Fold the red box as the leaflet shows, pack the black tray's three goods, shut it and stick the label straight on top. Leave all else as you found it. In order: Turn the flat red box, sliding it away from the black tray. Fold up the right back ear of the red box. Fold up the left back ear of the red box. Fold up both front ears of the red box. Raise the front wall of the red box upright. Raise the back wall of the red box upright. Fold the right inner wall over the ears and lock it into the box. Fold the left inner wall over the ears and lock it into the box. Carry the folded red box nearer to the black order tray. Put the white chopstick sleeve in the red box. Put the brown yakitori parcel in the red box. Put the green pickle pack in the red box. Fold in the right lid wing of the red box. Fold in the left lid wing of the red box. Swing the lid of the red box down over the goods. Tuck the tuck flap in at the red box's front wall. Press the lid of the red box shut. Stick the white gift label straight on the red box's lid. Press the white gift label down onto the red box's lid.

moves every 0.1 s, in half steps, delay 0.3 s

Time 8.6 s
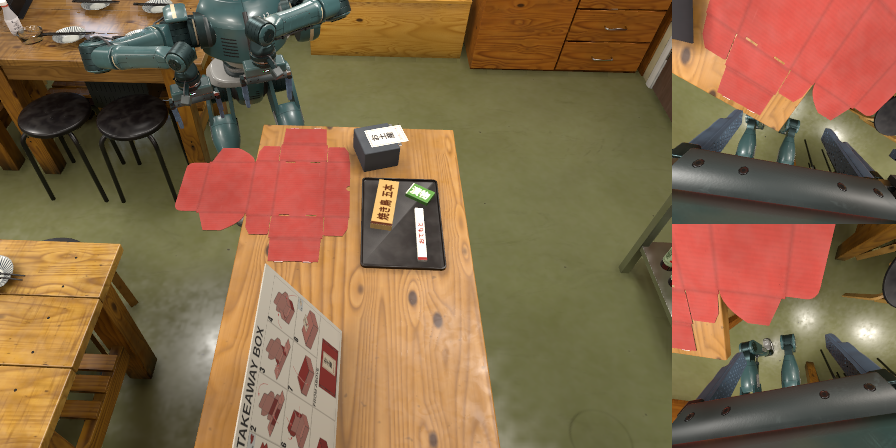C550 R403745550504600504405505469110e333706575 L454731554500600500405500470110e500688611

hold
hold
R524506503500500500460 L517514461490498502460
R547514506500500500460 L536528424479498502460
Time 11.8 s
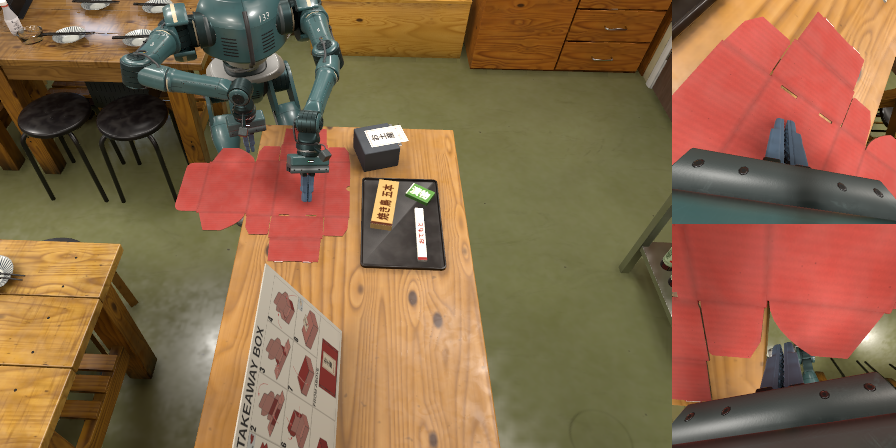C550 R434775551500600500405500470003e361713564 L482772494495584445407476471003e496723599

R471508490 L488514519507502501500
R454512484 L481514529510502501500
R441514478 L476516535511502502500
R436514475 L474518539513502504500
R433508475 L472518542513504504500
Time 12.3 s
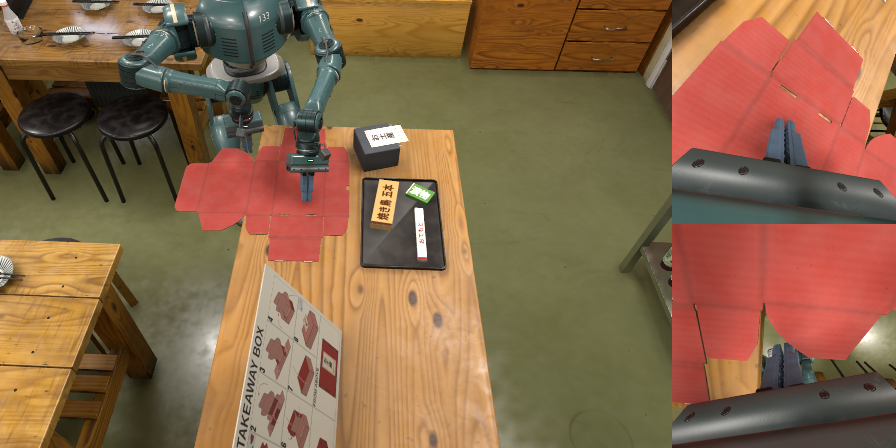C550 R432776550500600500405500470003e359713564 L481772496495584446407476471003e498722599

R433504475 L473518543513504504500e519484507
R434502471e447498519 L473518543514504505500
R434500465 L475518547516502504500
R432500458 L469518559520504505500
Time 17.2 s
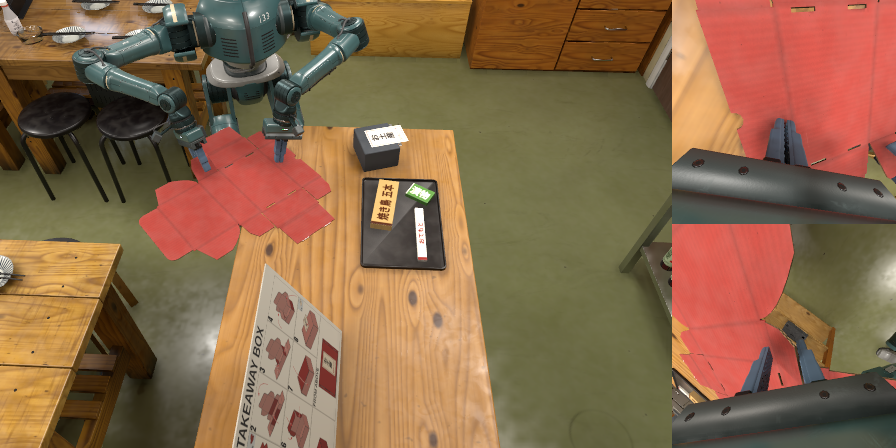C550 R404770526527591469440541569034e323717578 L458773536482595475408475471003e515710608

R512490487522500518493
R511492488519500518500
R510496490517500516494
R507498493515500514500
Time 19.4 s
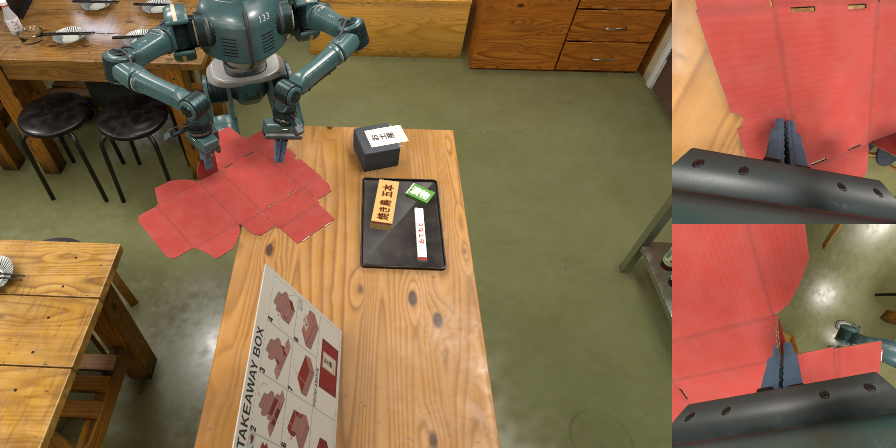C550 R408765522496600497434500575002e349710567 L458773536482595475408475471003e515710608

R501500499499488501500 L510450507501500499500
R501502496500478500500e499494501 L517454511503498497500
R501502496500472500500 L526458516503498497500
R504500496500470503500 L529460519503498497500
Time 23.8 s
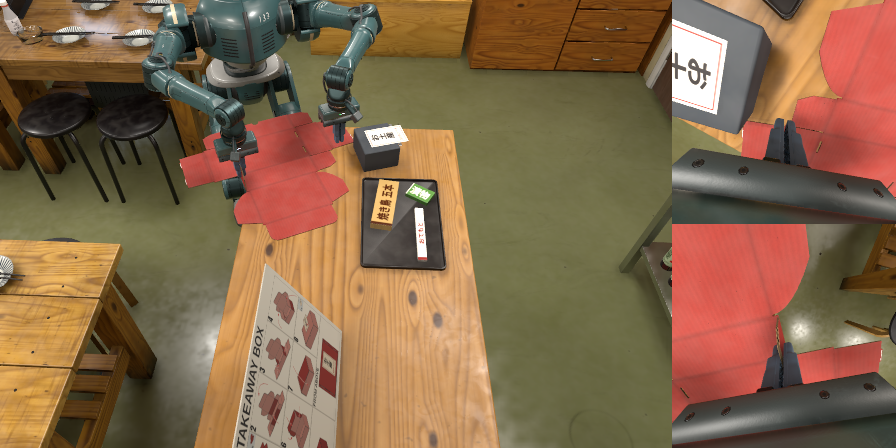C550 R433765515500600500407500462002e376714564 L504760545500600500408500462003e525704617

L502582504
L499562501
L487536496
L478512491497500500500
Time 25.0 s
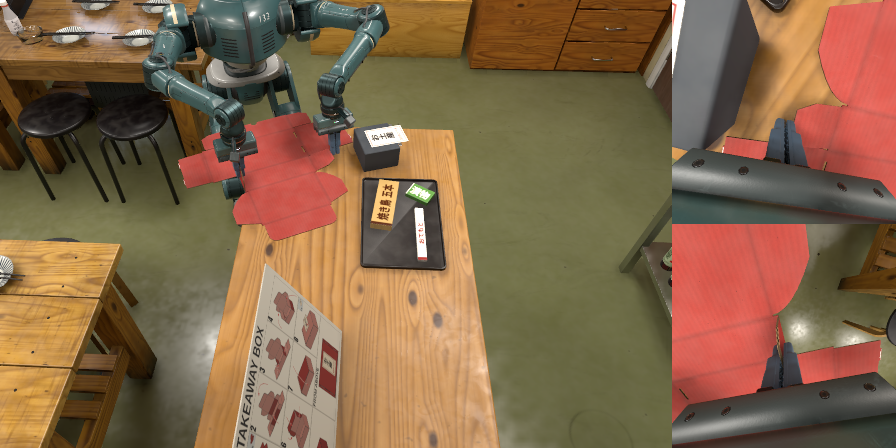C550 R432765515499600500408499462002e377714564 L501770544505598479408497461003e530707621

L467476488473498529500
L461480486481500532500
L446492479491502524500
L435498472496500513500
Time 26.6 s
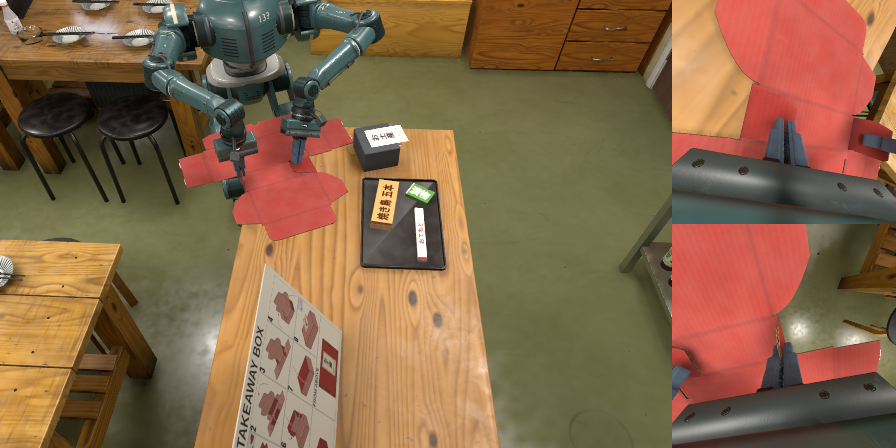C550 R433765515499600500407499462002e377714564 L472770531485584449414463464004e527709617

R539500512501500496500 L529512508501502501500
R536500512 L527512506
R526500508501500496500 L517512505
R517500505
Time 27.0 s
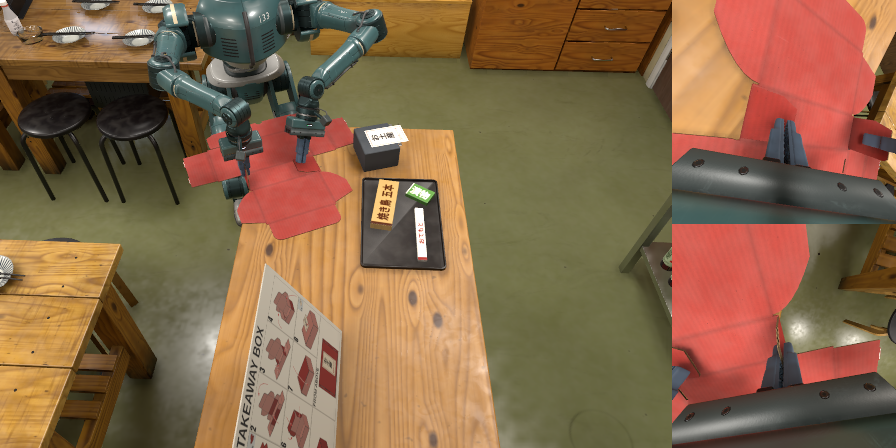C550 R437765516498600499407498463002e380714564 L476771532484584449414462465003e529710618

hold
hold
R501502499500500500500
hold
hold
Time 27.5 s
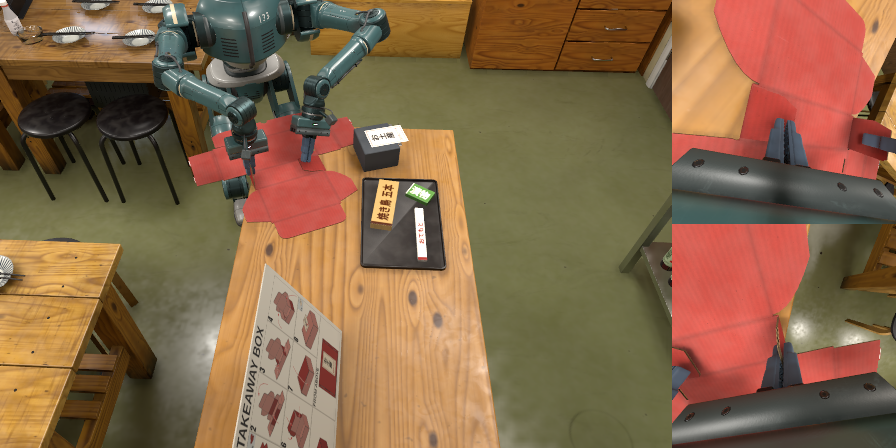C550 R440765517498600500407498463002e383715565 L479770533484584449414462465003e532710621

hold
R501502499500500500500
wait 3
R501502499500500500510
R501502499500500500509
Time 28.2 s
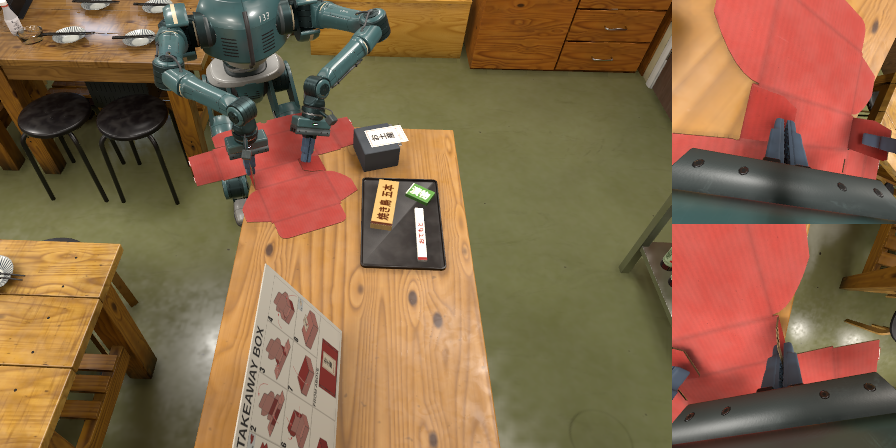C550 R440765517498600499407498463002e383715565 L479771533484584449414462465003e532710621

R499502499
hold
R500492500501500499500
R503462500501500496500
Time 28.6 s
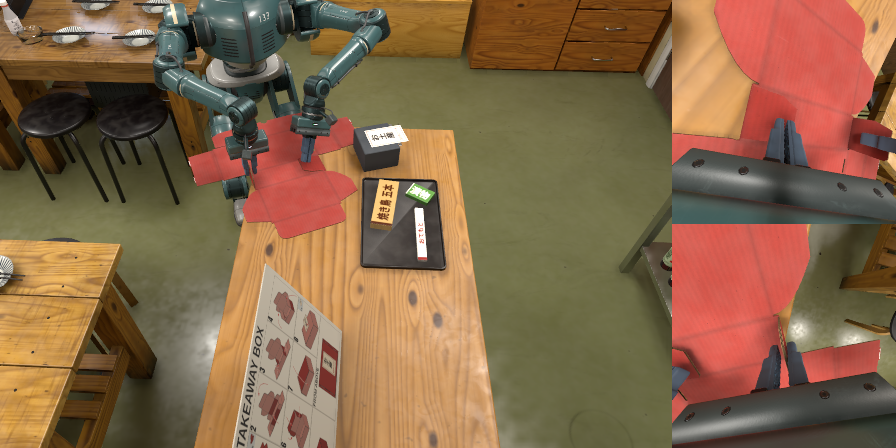C550 R440765517498600499407497463011e384715565 L479771533484584449414462465003e532710621

R496438496501500496500
R466448487501500499503
R436474475500500500496
R414498466500500500494
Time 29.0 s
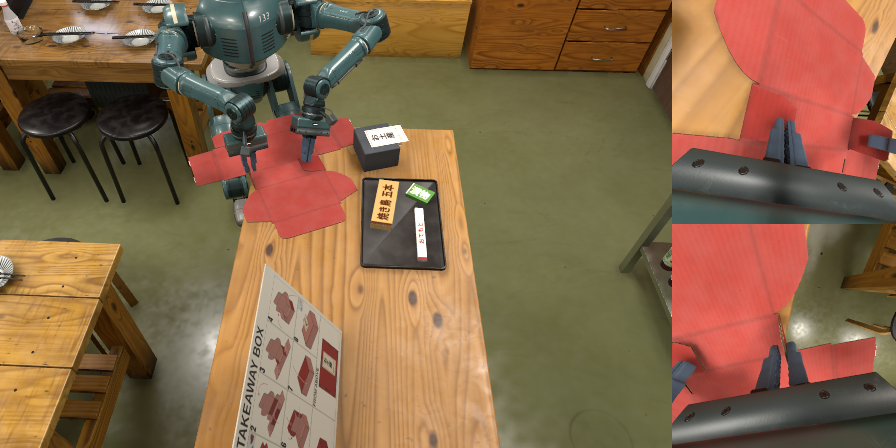C550 R440760517500600500407499463011e383713565 L479771533484584449414462465003e532710621

R414514466
R431546474
R456570483
R481578493
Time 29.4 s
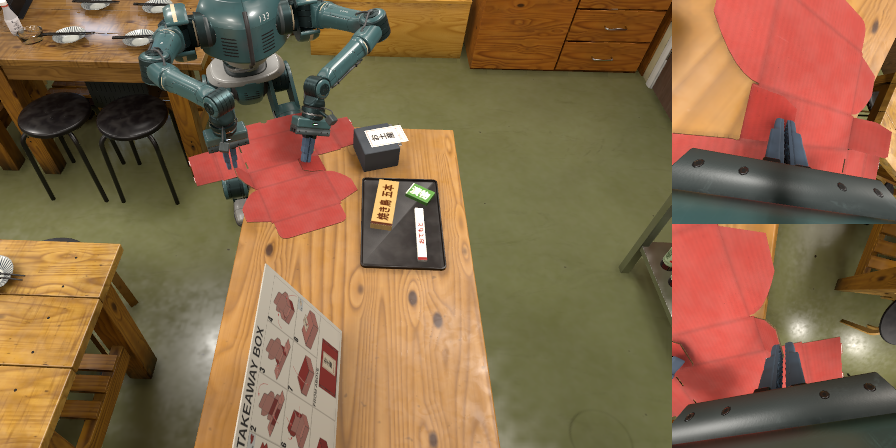C550 R426756512500600500407500463006e375710565 L479771533484584449414462465003e532710621

R503564500499500499500
R513536504490500493504
R517506505480500486504
R519488507474500484497
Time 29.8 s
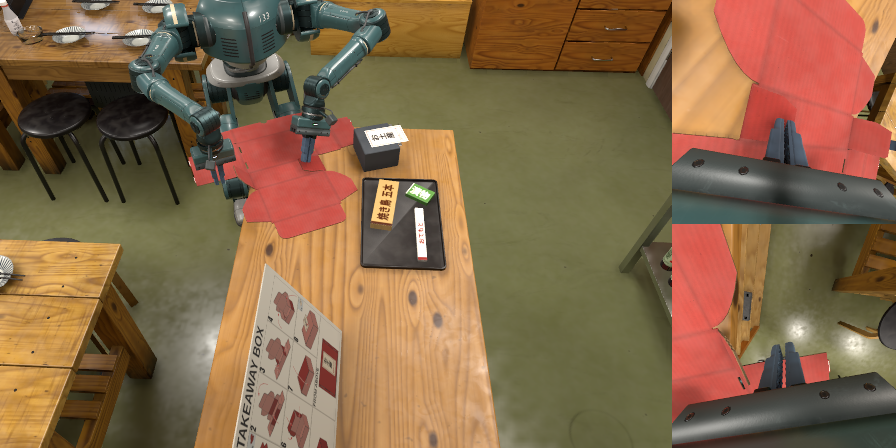C550 R418769509500600500407500463006e367716563 L479771533484584449414462465003e532710621

R520486508474500481500
R516482507475502477500
R514480505478504471500
R516478504485504467500e441502516
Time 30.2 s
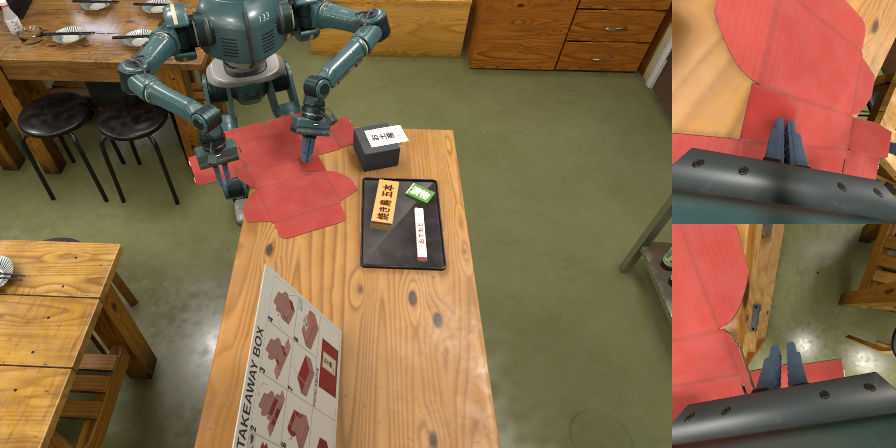C550 R422770510509598485407503463005e359717564 L479771533484584449414462465003e532710621

R519480507493502463500
R523480508503502465500
R531484510509502467500
R547492517509500478500
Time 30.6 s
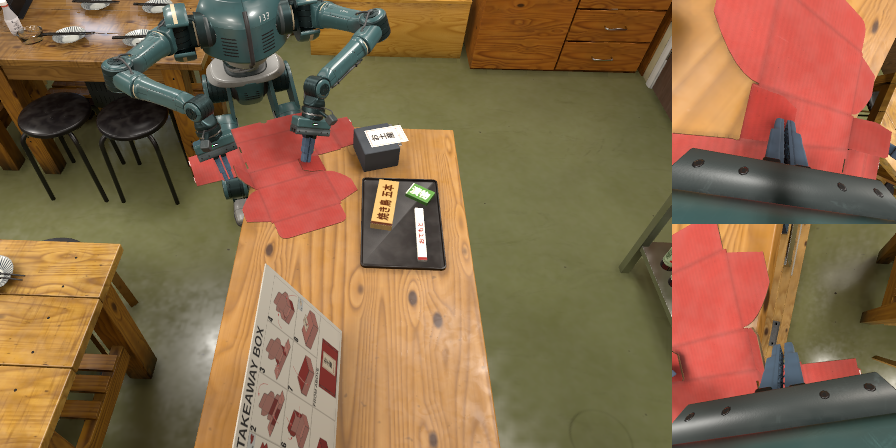C550 R425765512529591471408517464004e347717566 L479771533484584449414462465003e532710621

R562500525505500489500
R574510529
R574518529
R569530526
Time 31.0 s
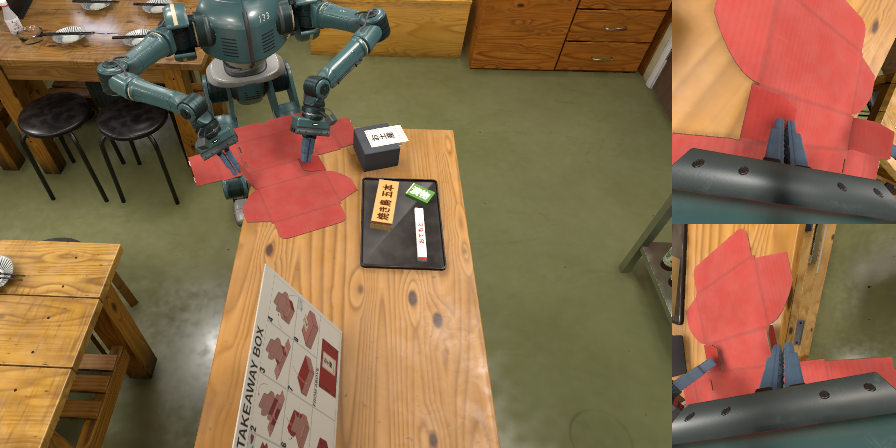C550 R433762515546585475413537466004e343720567 L479771533484584449414462465003e532710621

R559534522
R540536516
R523530508e517506497
R510520504e506498500
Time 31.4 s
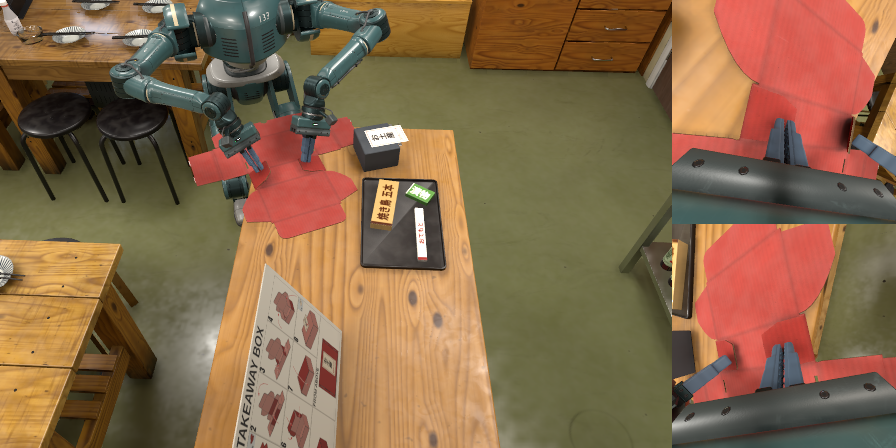C550 R447767521547585475414537466004e352721564 L479771533484584449414462465003e532710621

Re507504498 L500512500
hold
hold
R504510501503496500500 L501504501503502500500
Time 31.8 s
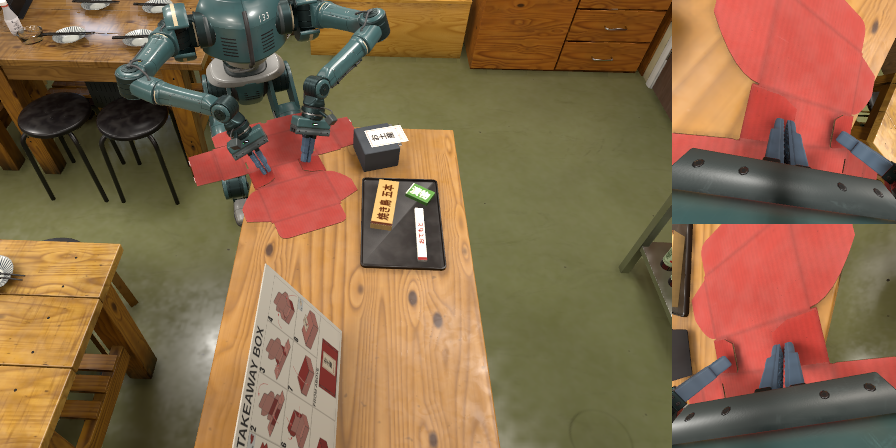C550 R451770522547584474414537466005e356721564 L479770533484584448414462465003e532710621

R490476493509494508500 L514470505513504498500
R470436485512492517500 L527430512524506495500
R450404489513492524500 L538402527527508492500
R438404502514494526500 L537406546529508489500
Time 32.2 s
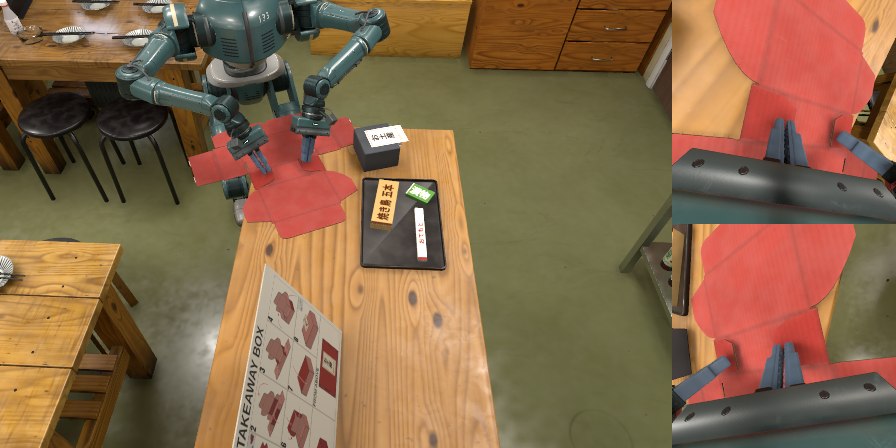C550 R451769522546585475414537465004e356721564 L479770533484585450414463465003e532710621

R423438524512494528500 L540440574528506488500
R404472541512496528500 L540474598528504488500
R391494554511496527500 L539496613527504489500e534478554
R393502558511498524500 L536506613524502489500
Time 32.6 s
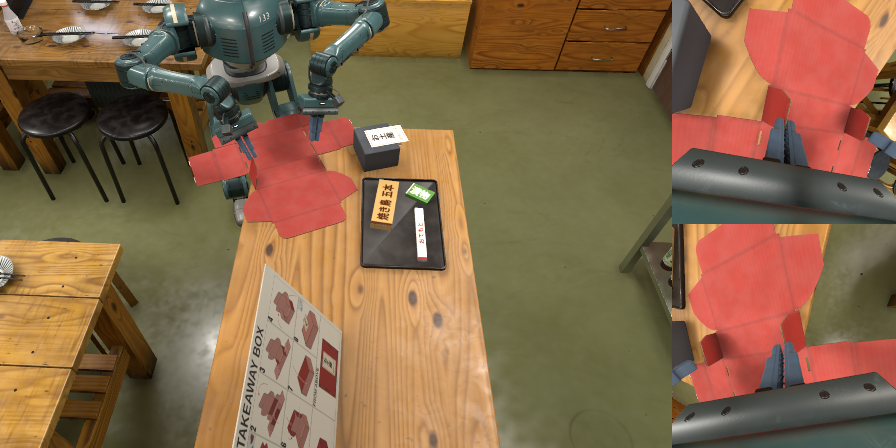C550 R440752521532594486410525464004e358713564 L487752540487594468410475463003e531703623

R402516564509498522500e430492525 L526518615522502491500
R412530571509498520500 L515532613520502491500
R418542579509500520500 L505542612518500492500
R426550579508500515500 L498550605517500494500
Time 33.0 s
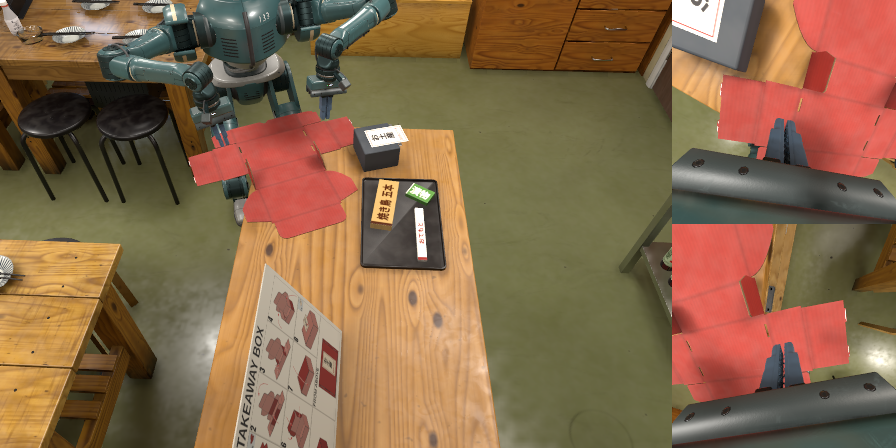C550 R419751532515599493408511463004e346709568 L494751563494599485408489462003e537699633

R443568564506500511500 L497568585513500495500
R460580545506500508500 L496580560508500497500e515522514
R480558525 L498556531
L499522510503500500500
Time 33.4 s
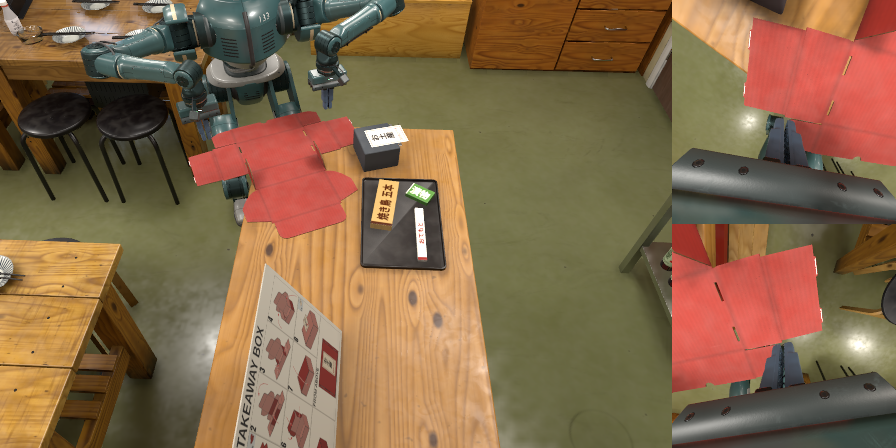C550 R403759548503600498407502463004e333710573 L495760585499600497407498463003e544701643

hold
hold
L500500500
hold
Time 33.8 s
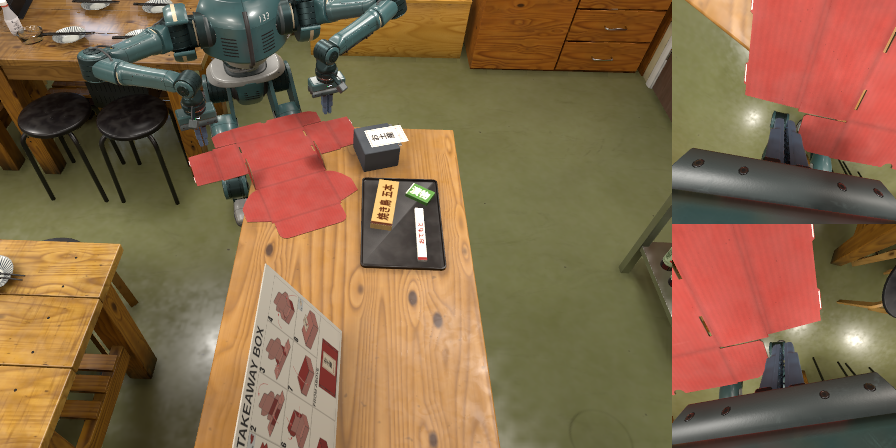C550 R399769552500600500407500463004e328715575 L495769591500600500407500462003e546704645

R501504501 L500504500
R506526505 L494524497
R513546510 L487544496
R517536511e514504491 L477536492
R519514509 L476512491499500499500
R513500507 L481490493490500496500
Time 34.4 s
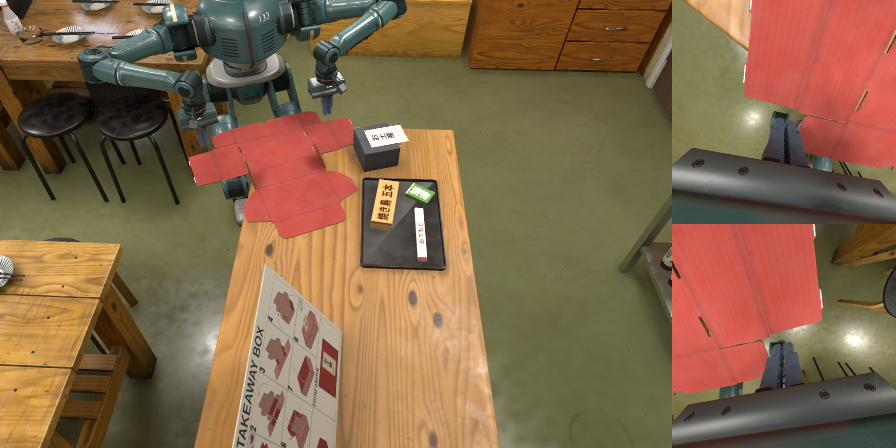C550 R399771553500600500407500463004e328716575 L494771591500600500407500462003e546705644

L491478497481500493500
L491470497472500495500
L490470496465500497500
L486472495460500501500
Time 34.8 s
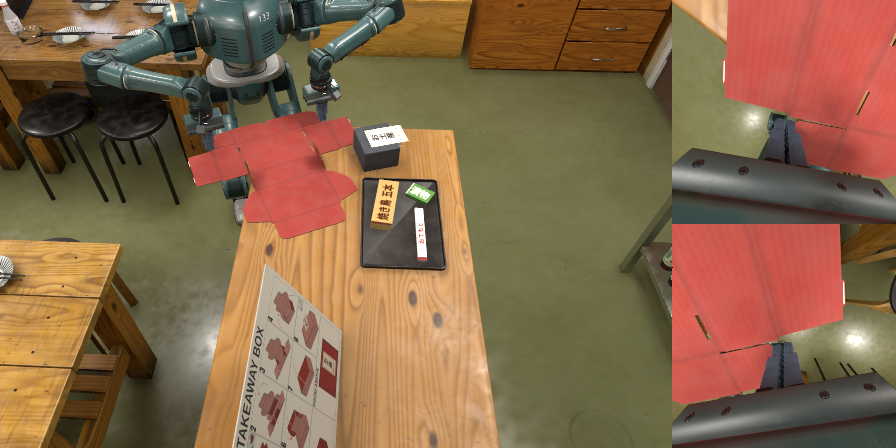C550 R402776554500600500407500463003e330716573 L490775589502600498407501462002e544705640

L484474493461498507500
L481476493464498515500e520508546
L480478492467498521500
L476478491474498528500
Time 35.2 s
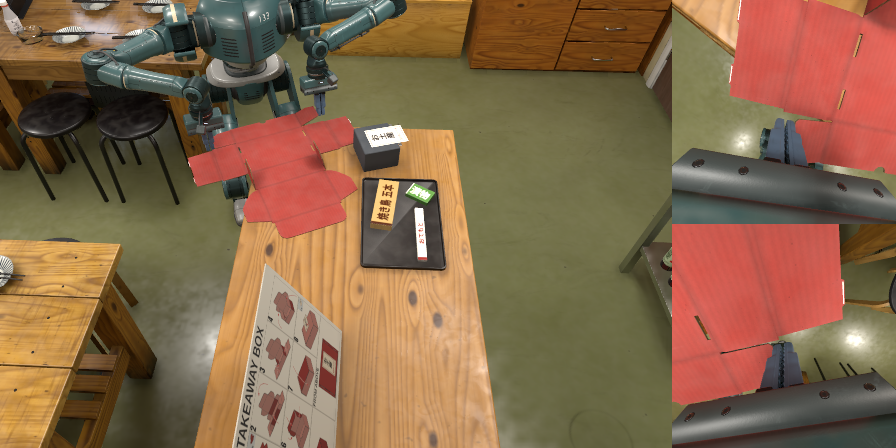C550 R402776554499600500407500463003e330716573 L489769589505597475408495462002e546703646

L467480488481500532500
L454488482491500524500
L438498475496500513500
L428508471e462472418
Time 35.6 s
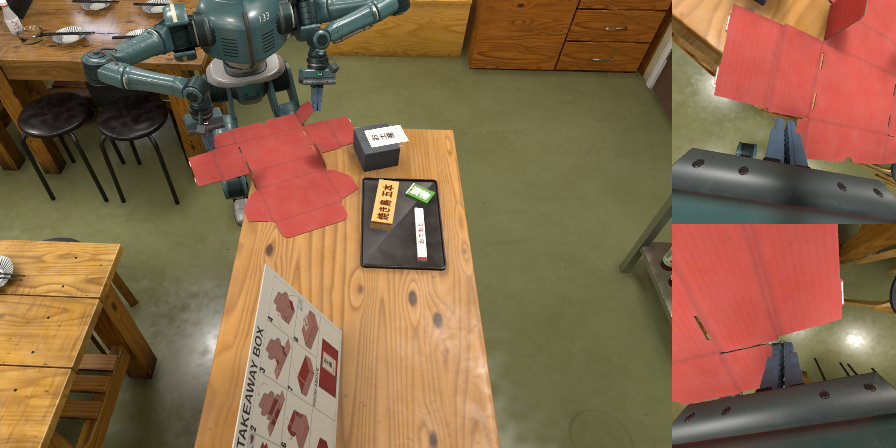C550 R403775554500600500407500463004e331716573 L485764587493588454411474464003e550706655

L426516471
L427526470
L430532472
R504500501 L450530480
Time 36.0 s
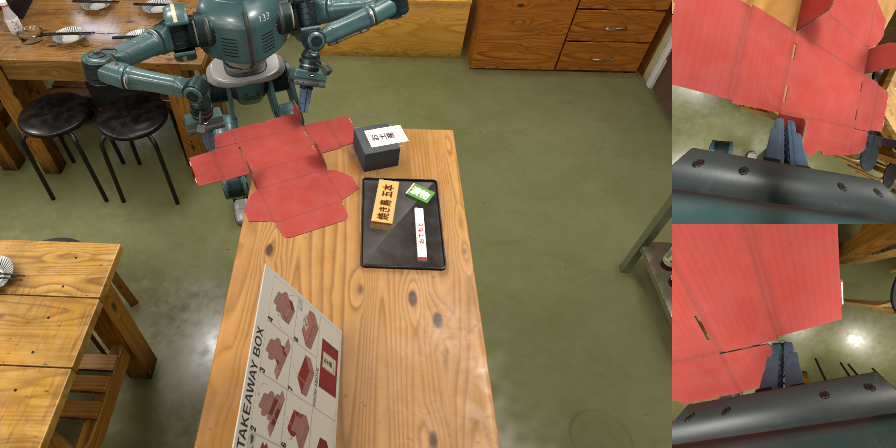C550 R403775554500600500407500463004e331716573 L473764583483585450414462465003e547705647

R507498501497500500500 L471522490
R507488501490500496500 L490512496
R506478503483500492500
R509472503477500484500
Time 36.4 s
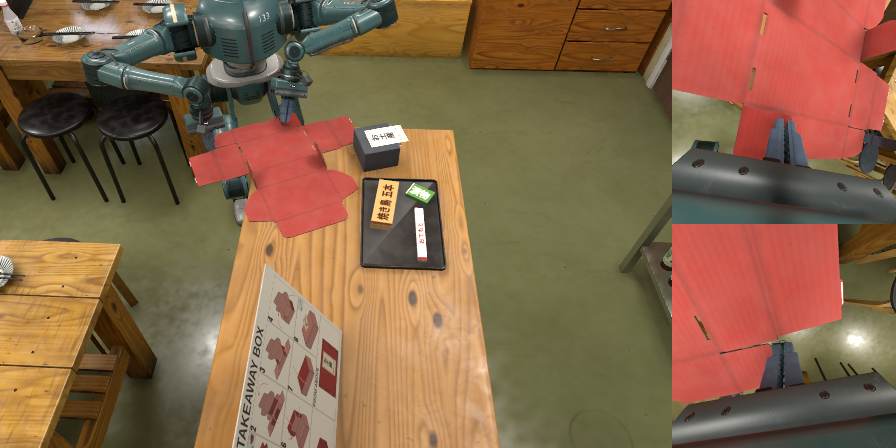C550 R403775554500600500407500463004e331716573 L460769577484585450414463465003e537704629

R511474505472500477500
R513474507472500471500
R517476508476502467500
R520478511485502464500 L496508499
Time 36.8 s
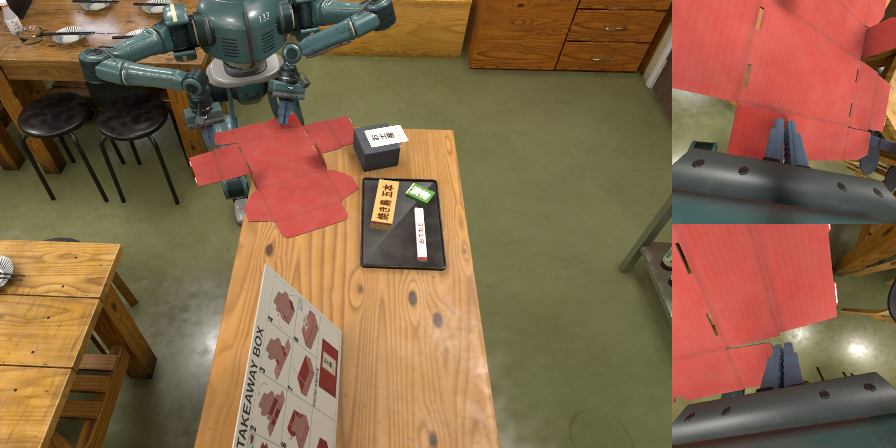C550 R403772554504599489407500463003e328715575 L459770577484585449414463465004e536704628

R523480511492502462500
R529484513503502462500
R536486517512500464500
R547492520511500477500
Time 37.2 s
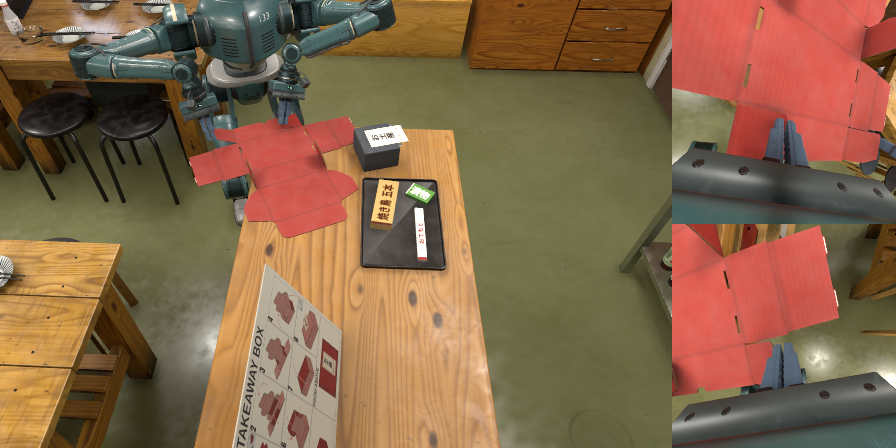C550 R406766555525592471408514463003e318717582 L459770577484585449414463465004e536704628

R560496524505500489500e537488469
R572508529e558482453
R576516530e565484448
R574526529
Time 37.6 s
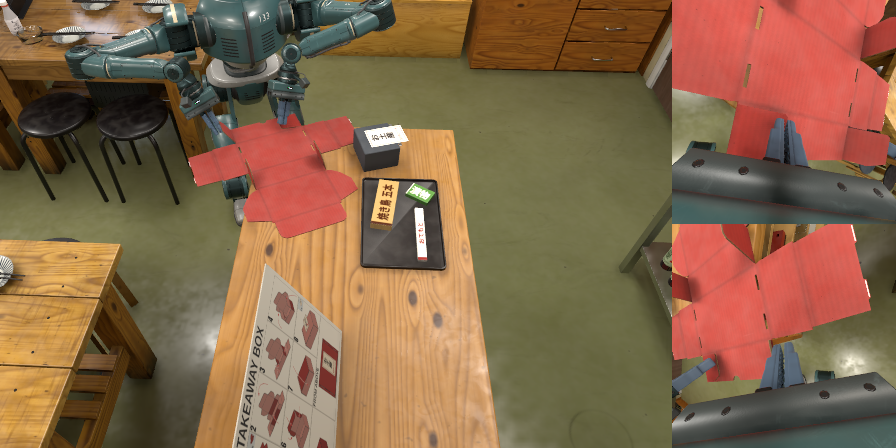C550 R413763558545585474413535465004e314720585 L458770576484585449414462465003e536705628

R570530528
R550530520
R527526512
R510514504
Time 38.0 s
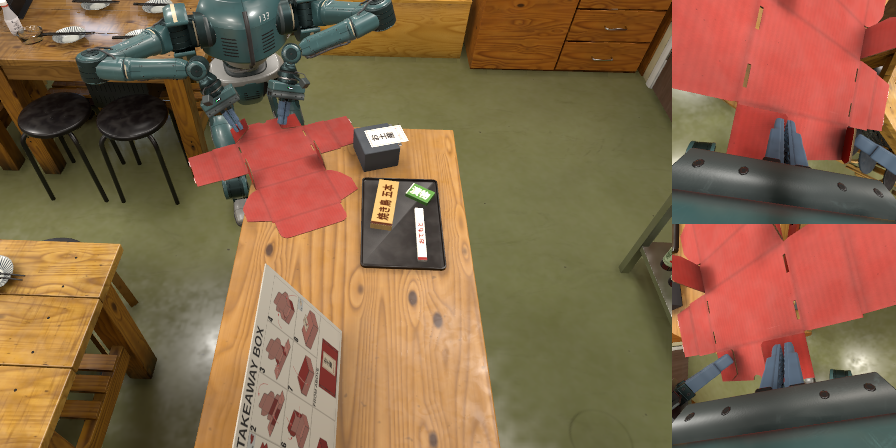C550 R428766564546585475414537465004e328717575 L458770576483584449414462465003e536704628

hold
R506508503501498499500
hold
hold
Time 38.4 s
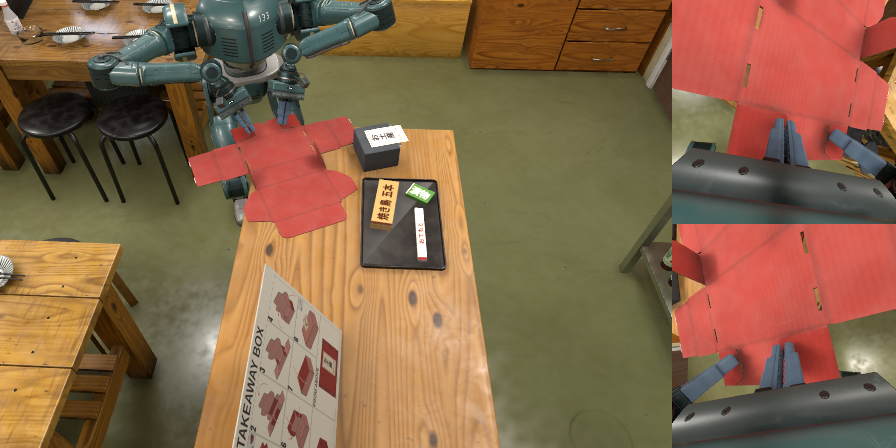C550 R434770567546585474414537466005e335718570 L458770576484584449414462465004e536704628

R490478499507500504503 L528470505511502497506
R480450498513506507514 L557434507521504495523
R489440514513524504500 L575412496525504494500
R510450536510540498512e532452495 L573418481528498493529
R523466546510550493500 L564440458527476498500
